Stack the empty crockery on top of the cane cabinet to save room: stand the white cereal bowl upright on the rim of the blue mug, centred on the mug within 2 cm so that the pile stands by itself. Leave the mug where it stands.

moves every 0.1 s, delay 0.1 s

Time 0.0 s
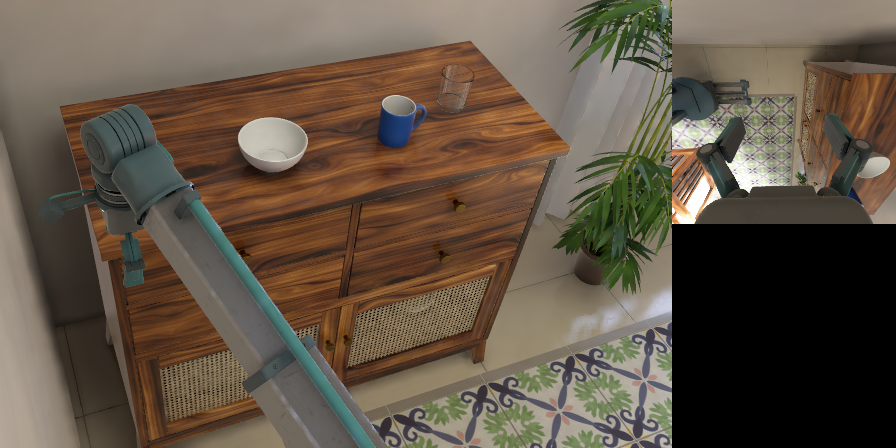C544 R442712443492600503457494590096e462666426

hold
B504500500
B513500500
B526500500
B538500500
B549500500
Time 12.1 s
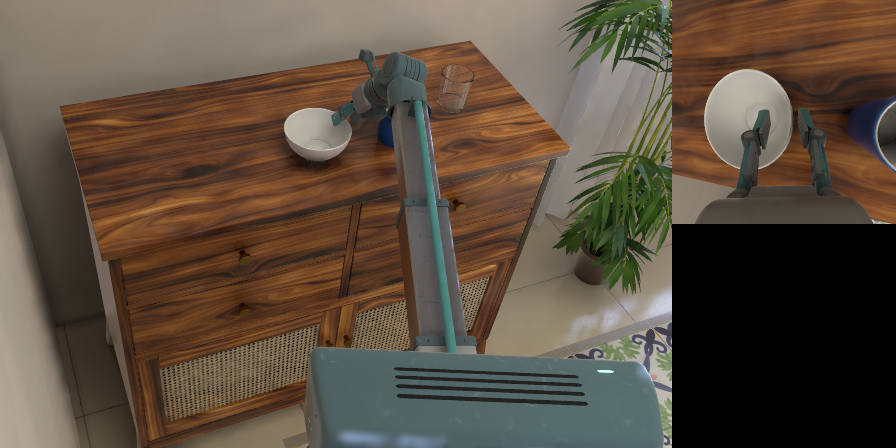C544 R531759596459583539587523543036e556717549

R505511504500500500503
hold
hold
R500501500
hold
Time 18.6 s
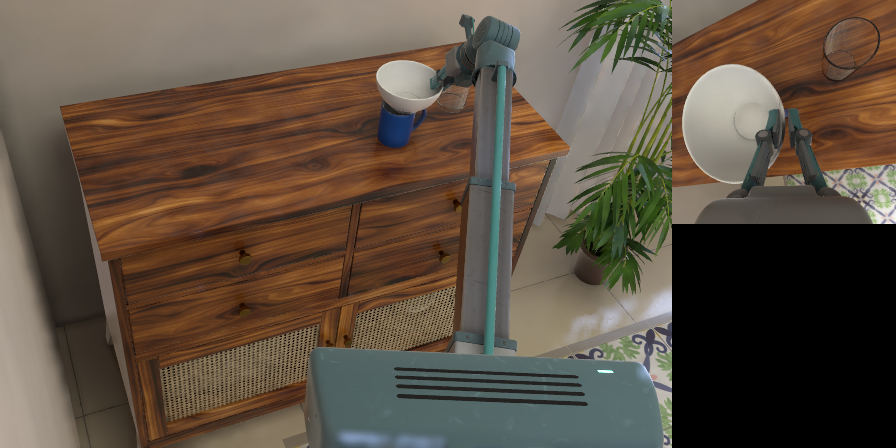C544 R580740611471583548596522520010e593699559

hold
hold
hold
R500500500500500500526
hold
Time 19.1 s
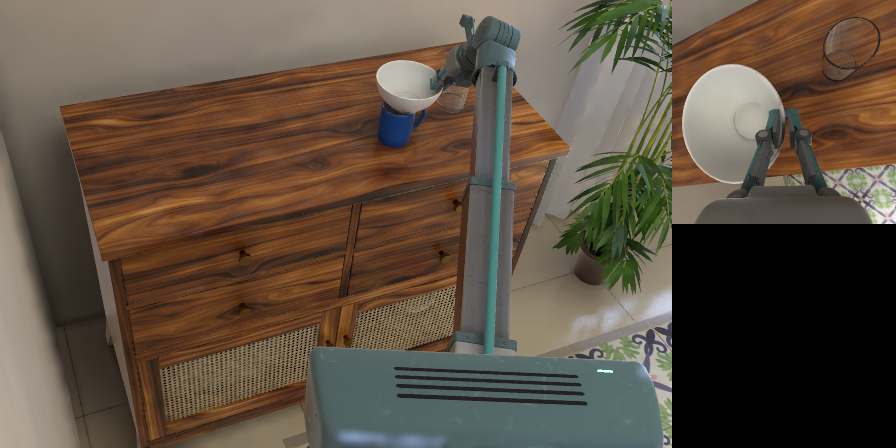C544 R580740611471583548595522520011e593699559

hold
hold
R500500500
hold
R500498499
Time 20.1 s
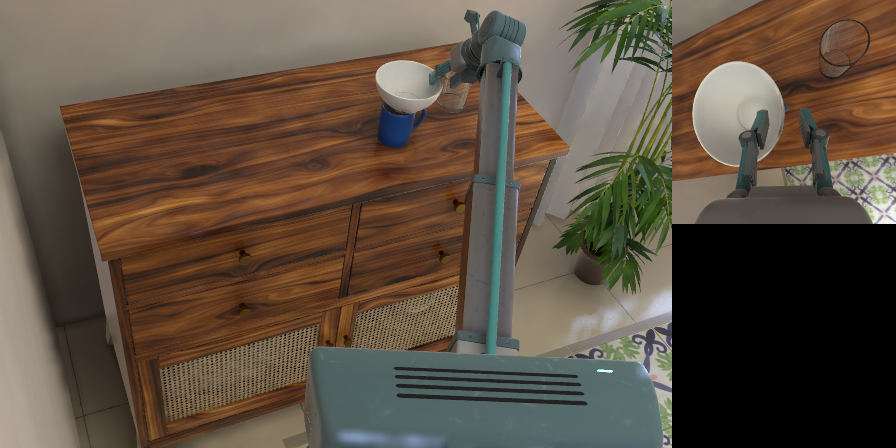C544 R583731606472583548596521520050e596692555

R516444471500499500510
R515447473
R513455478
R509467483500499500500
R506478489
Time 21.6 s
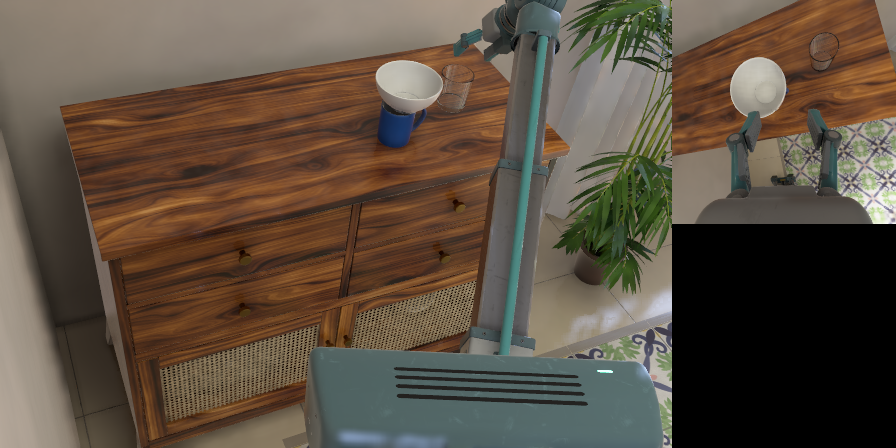C544 R590707594471583548595521521060e602670544

hold
hold
hold
hold
hold
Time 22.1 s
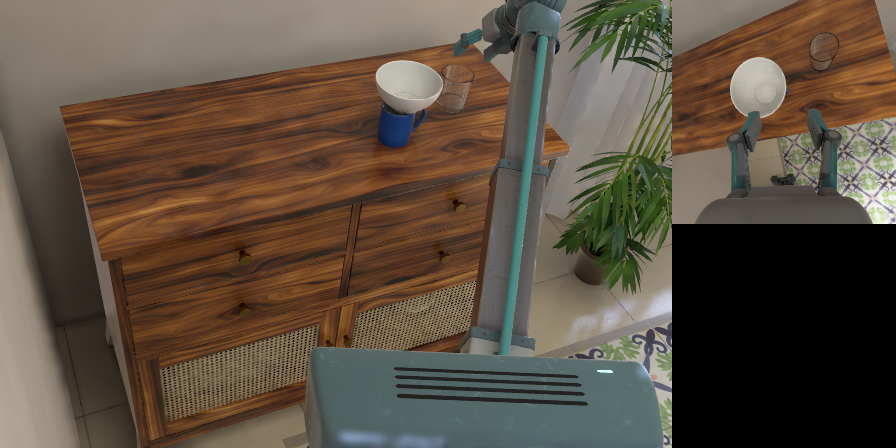C544 R590707594471583548595521521060e602670544

hold
hold
hold
hold
hold
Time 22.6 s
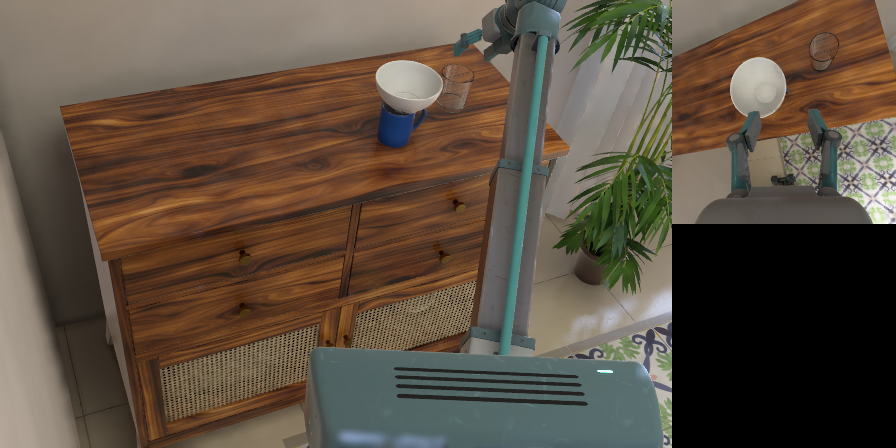C544 R590707594471583548595521521060e602670544

done
